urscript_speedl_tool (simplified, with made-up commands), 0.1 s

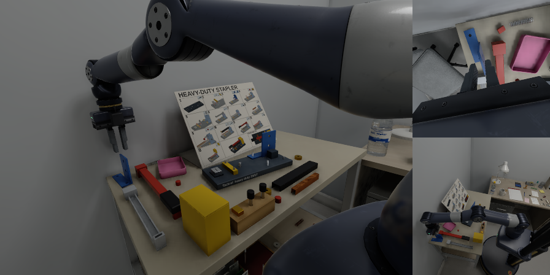R -289 198 569, 0 100 0, 74 0 67, 18. Camera 318, -2 31 95, 100 8 0

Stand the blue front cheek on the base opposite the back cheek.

speedl(in_tool([-0.004, 0.002, 0.035, 0.00, 0.00, 0.00]), a=5)
rq_move(214)
